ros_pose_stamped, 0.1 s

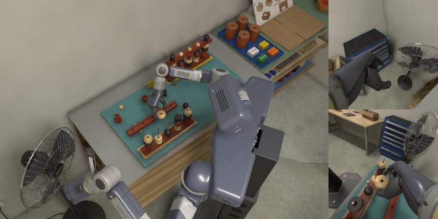R 406 -209 219, -38 15 -91, 36 93 0, 29, tips 15 16 124, 16 75 126, 6 45 63, -11 43 56, -22 42 51. L 497 383 495, 29 -29 -91, -70 -71 0, 37, tips 15 -11 124, 15 -83 126, 6 -43 74, -10 -40 66, -21 -39 59. Base. Camera 31 686 1650, 21 -53 -82, -93 -38 1
right_pose: {position: {x: 0.4058, y: -0.2094, z: 0.2190}, orientation: {x: -0.179, y: -0.962, z: -0.038, w: 0.204}}
right_gripper: {position: 0.0290}
right_thumb: {thumb_x: 0.0151, thumb_y: 0.0163, thumb_z: 0.1242}
right_index: {index_x: 0.0158, index_y: 0.0753, index_z: 0.1256}
right_middle: {middle_x: 0.0064, middle_y: 0.0452, middle_z: 0.0628}
right_ring: {ring_x: -0.0105, ring_y: 0.0425, ring_z: 0.0557}
right_little: {little_x: -0.0221, little_y: 0.0421, little_z: 0.0509}
left_pose: {position: {x: 0.4967, y: 0.3831, z: 0.4953}, orientation: {x: 0.905, y: -0.371, z: 0.193, w: 0.081}}
left_gripper: {position: 0.0371}
left_thumb: {thumb_x: 0.0150, thumb_y: -0.0109, thumb_z: 0.1243}
left_index: {index_x: 0.0150, index_y: -0.0827, index_z: 0.1255}
left_middle: {middle_x: 0.0064, middle_y: -0.0432, middle_z: 0.0739}
left_ring: {ring_x: -0.0096, ring_y: -0.0404, ring_z: 0.0663}
left_little: {little_x: -0.0211, little_y: -0.0389, little_z: 0.0595}
base: {forward: 0.0000, left: 0.0000, turn_left: 0.000}

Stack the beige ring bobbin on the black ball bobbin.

right_pose: {position: {x: 0.3743, y: -0.2031, z: 0.2356}, orientation: {x: -0.112, y: -0.972, z: -0.023, w: 0.206}}
right_gripper: {position: 0.0135}
right_thumb: {thumb_x: 0.0160, thumb_y: 0.0299, thumb_z: 0.1223}
right_index: {index_x: 0.0170, index_y: 0.0617, index_z: 0.1234}
right_middle: {middle_x: 0.0064, middle_y: 0.0453, middle_z: 0.0628}
right_ring: {ring_x: -0.0107, ring_y: 0.0428, ring_z: 0.0553}
right_little: {little_x: -0.0217, little_y: 0.0421, little_z: 0.0509}
left_pose: {position: {x: 0.4967, y: 0.3831, z: 0.4953}, orientation: {x: 0.905, y: -0.371, z: 0.192, w: 0.081}}
left_gripper: {position: 0.0372}
left_thumb: {thumb_x: 0.0150, thumb_y: -0.0111, thumb_z: 0.1243}
left_index: {index_x: 0.0150, index_y: -0.0829, index_z: 0.1255}
left_middle: {middle_x: 0.0065, middle_y: -0.0432, middle_z: 0.0740}
left_ring: {ring_x: -0.0096, ring_y: -0.0405, ring_z: 0.0656}
left_little: {little_x: -0.0209, little_y: -0.0388, little_z: 0.0594}
